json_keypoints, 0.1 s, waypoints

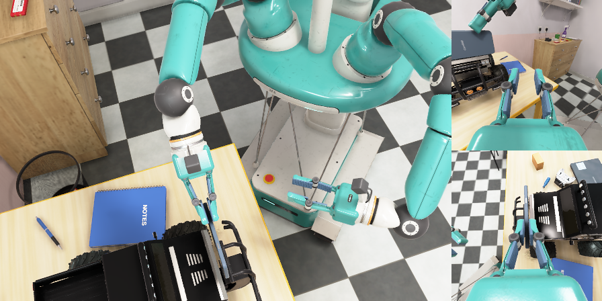R 730 57 284, 50 55 -67, 74 -68 0, 8. L 566 171 213, 17 -99 0, -99 -17 0, 30. Camera 1002 325 1083, -43 -33 -84, -50 86 -8
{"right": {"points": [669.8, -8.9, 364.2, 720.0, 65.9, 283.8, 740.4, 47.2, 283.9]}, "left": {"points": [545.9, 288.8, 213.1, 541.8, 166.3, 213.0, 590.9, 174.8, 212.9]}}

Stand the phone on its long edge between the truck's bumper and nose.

{"right": {"points": [678.8, -4.2, 333.7, 731.9, 68.1, 253.4, 746.6, 54.6, 253.4]}, "left": {"points": [545.4, 289.2, 212.5, 541.1, 166.8, 212.8, 590.2, 175.2, 212.8]}}
